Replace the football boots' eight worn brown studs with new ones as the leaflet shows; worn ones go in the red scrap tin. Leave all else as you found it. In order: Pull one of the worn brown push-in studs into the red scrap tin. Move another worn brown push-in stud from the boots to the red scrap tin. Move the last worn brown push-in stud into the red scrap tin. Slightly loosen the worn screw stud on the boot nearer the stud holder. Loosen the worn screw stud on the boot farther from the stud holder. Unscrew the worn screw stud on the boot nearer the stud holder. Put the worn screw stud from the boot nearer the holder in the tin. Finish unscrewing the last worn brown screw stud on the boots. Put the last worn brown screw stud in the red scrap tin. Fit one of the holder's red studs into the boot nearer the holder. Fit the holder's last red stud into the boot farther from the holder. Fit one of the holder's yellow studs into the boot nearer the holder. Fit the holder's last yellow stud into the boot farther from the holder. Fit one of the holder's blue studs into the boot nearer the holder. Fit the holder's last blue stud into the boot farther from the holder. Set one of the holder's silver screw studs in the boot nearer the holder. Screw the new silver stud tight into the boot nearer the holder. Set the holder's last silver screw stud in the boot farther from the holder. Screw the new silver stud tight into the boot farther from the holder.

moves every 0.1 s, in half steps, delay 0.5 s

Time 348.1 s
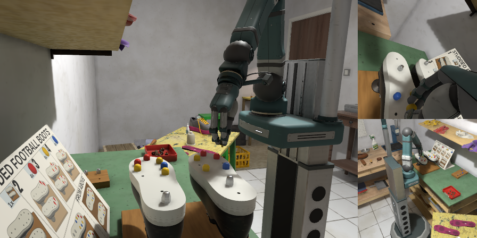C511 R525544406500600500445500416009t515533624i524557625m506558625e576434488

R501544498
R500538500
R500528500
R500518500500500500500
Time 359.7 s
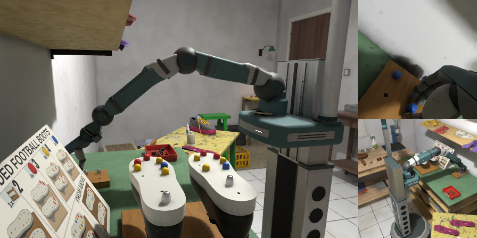C511 R402595472500600500401500486023t516528624i524566625m506566625e504494490

Rt500499500i500494499m500495500
Rt501503499i499498499m500499499
Rt501507498i499498498m500499498
Rt501512497i499497499m500498498
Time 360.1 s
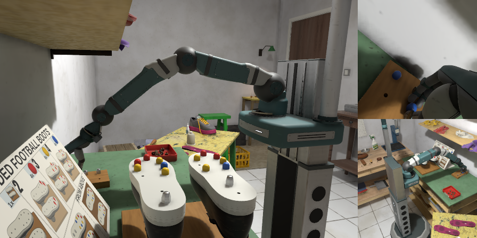C511 R402595472500600500401500486013t515532624i524560626m506561625e504494490

Rt501509498i499497499
R500494500t501506499
R500488500
R500476500t501506498
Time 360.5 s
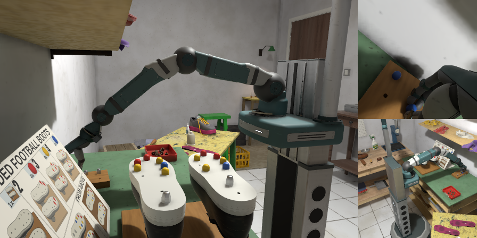C511 R402595472500600500401500486011t515532624i524556625m506558625e504494490

R503466497m500498499
R521462479500496500500
R540464460500492500500
R556456442500490500500
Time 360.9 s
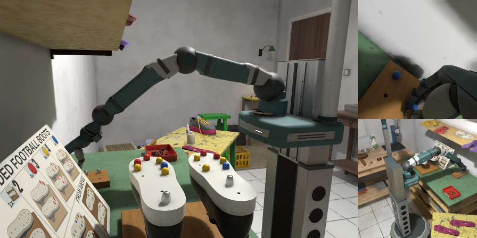C511 R403594472500600500401500486010t515534624i524557626m506559625e504494490

R564448430500488500500
R566444422501486498500
R566444422501484498500t500507498i499496499m500497499
R564444422501484498500t500508498m500496499
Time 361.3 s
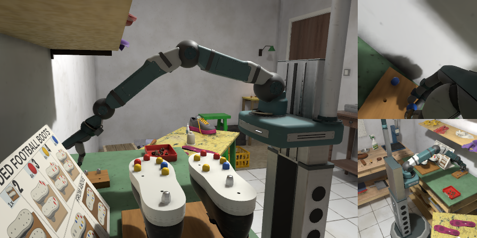C511 R405588469500600500401500484010t515534624i524557626m506559625e506488490

R564444422500484500500t500509497i499495498
R567444420500484500500m500496498
R568444423501484498500
R568444423501484498500
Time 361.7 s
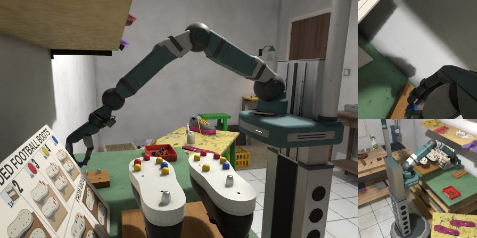C511 R418577455500600500403500475010t515534624i524557626m506559625e513475484

R568446423499484497500
R571446421498484499500
R571448421500482500500
R573450422500482500500
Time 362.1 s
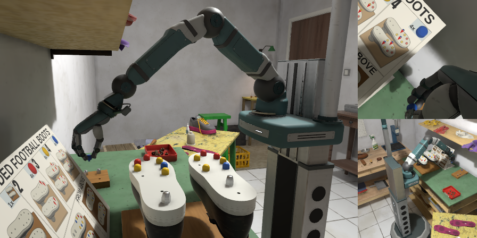C511 R431566439499600500407499464009t515534624i524557625m506559625e523464479

R573454420501482498500
R575458421501482498500
R578462419501480498500
R578470418500480500500
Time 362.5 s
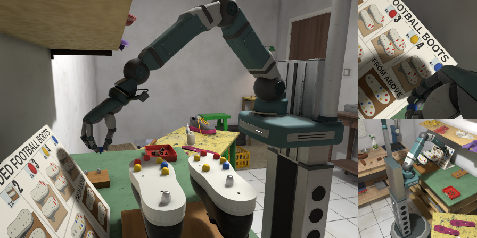C511 R445554423499600500412499453009t515534624i524557625m507559625e534455476

R576480417500480500500
R568492423500482500500
R555504431500486500500
R540514445498490499500
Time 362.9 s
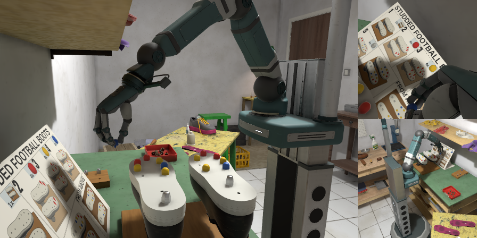C511 R460545408500600500419500442009t515534624i524557625m507559625e543450473

R527516460498492499500
R513510479500496500500
R505504491
hold
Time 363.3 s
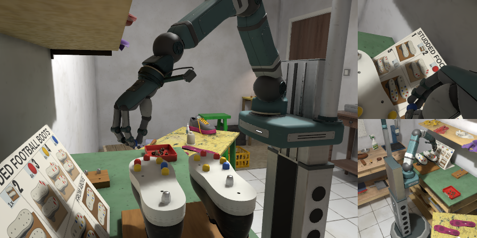C511 R474542392500600500428500431009t515534624i524557625m507559625e549448469

hold
R502518501
R500536500
R500544500
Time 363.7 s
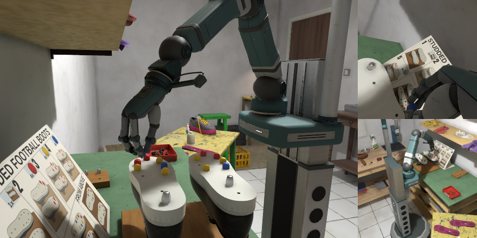C511 R478544385500600500431500428009t515534624i524557625m507559625e549450465

R500538500
R500526500
R500518500
R500514500
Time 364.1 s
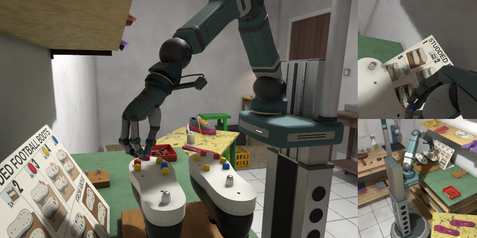C511 R479545385500600500431500428009t515534624i524557625m507559625e549450464

R500512500
hold
hold
R500500500
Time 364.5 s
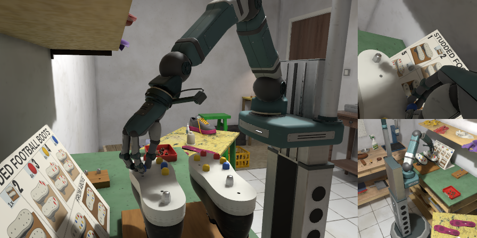C511 R479553384500600500431500428009t515534624i524557625m507559625e547453462

hold
Rt501507498i500497499
Rt500502500i500499500m500499500
Rt500499500i500501500m500501500
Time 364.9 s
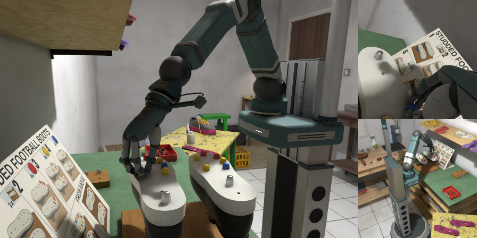C511 R479555384500600500431500428009t515534624i524557625m507559625e546454461

Rt500497500i500503500m500503500
Rt500496500i500505500m500505500
hold
Ri500505500m500503500
Ri500504500m500502500
hold
R500492500t501499500
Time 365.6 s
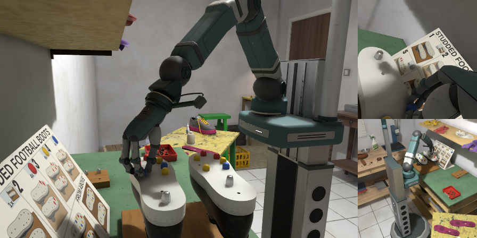C511 R479555384500600500431500428013t514532624i524558625m507560625e546454461

R500484500
R500478500
R500480500
R500486500
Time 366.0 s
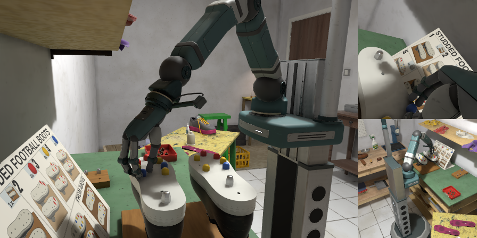C511 R479555384500600500431500428021t514529624i524564625m507564625e546454461

hold
hold
hold
Rt500504500i500495500m500496500
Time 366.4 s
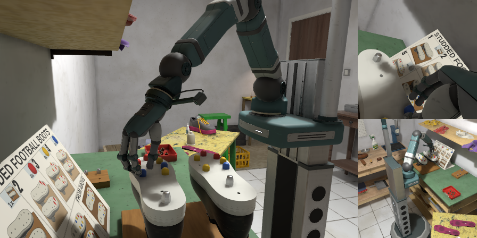C511 R479553384500600500431500428022t515528624i524565625m507565625e547453462

hold
Ri500495500m500496500
Rt500503500i500495500m500496500
Rt500503500i500495500m500496500
Ri499494500m500495500
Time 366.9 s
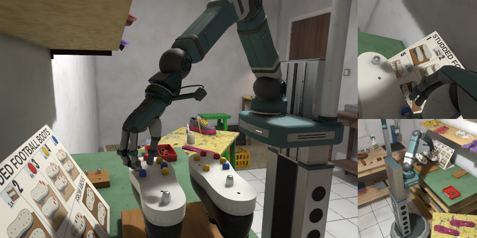C511 R479551384500600500431500428022t515528624i524565625m507565625e547452462

Rt500503500i499494500m500495500
Rt500503500i500494499m500495500
Rt500503500m500495500
Rt499503500i500498500m500496500
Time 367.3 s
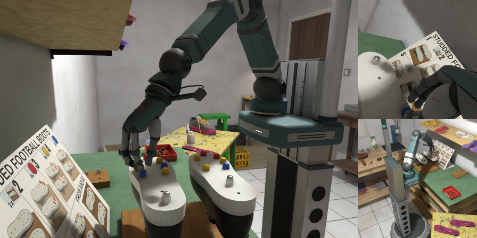C511 R479551384500600500431500428012t515533624i524559626m507560625e547452462

Rt499504500
hold
R499504502t500504500
R497508501t500501500
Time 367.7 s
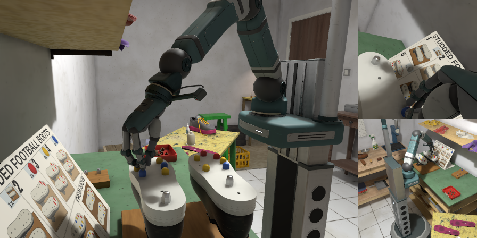C511 R479551384500600500431500428002t516536624i524551625m507554625e547452462

R498514499t501504499i499497499m500497499
R498518499t501508497i499495498m499495498
R502524501
R501530503t501510496i499495498m499496498
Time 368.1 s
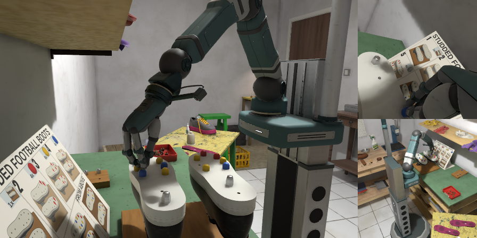C511 R479551384500600500431500428000t515540624i524551626m507551625e547452462

R502534501t501506498i499497499m500498500
hold
R500522500
R501506498
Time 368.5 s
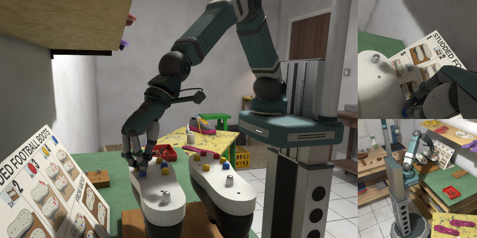C511 R478553384499600499431499428000t515540624i524549625m506549624e547453462

R501486498
R502466501
R504454501t500506498i499498499
R503458503t501508498i499497499m500498499
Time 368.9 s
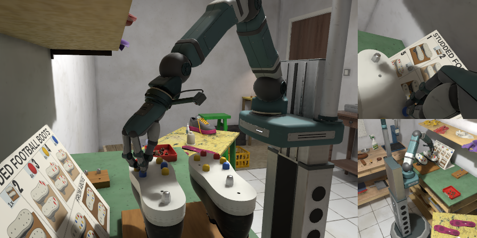C511 R478553384499600499431499428000t516541623i524549625m506547623e546453461

R502472501t501509497
R500488500t501509497i499496498m500497498
Rt501510497m499496498
Rt501511496i498495498
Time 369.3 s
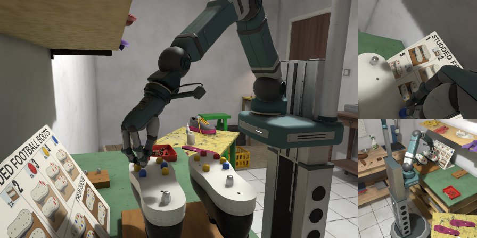C511 R478549384500600500431500428000t515541624i524549625m506548625e548452463

Rm499496498
R498498512500502500500t501508496i499496498m500497498
R497494530500504500500t501499499i500505500m501505500
R488492553500508500500t500489501i502515502m500514501
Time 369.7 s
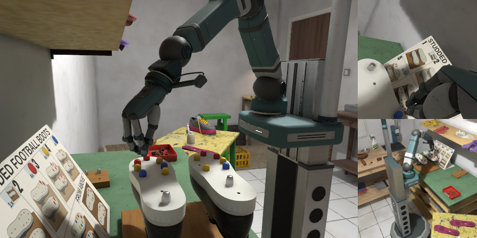C511 R479544385500600500431500428000t515542624i524549625m507549625e549450465

R474494569500512500500t500485501i502515501m500517501
R456500581500516500500t499488501i500511500m500512501
R440508584500520500500
R429518585500520500500t500498500
R422526582500520500500
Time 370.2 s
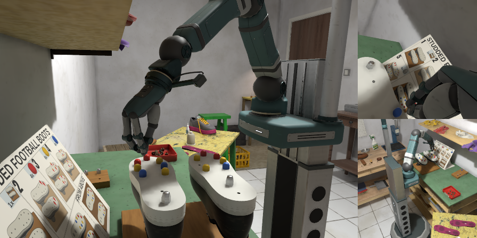C511 R478544387500600500430500429000t515542623i524550625m506550624e550449466

R417532579502520501500
R414534574500520500500
R415538570500518500500
R414540567500518500500
